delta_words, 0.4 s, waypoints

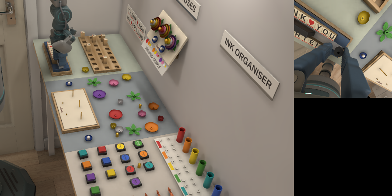R -259 972 1423, 1 100 0, 62 0 -78, 31. Base. Camera 1886, 8 62 78, 99 -13 0

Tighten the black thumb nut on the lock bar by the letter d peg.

R right 6 up 4 away 4 ccw 27 B500500500
